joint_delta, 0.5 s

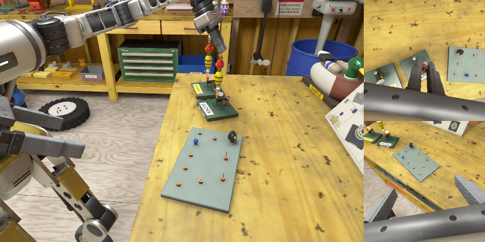R joints 50 44 -18 140 -103 88 9, 378 -102 280, 51 64 -58, 84 -52 16, 110. L joints 91 80 -70 89 -93 81 5, 492 481 244, 50 -3 -87, -7 -100 0, 11. Torso joints 379. Base. Camera 654 -317 505, -30 77 -56, 94 35 -1

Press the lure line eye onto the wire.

R503498496498498501500500 L483507493505501477499489 B500500500
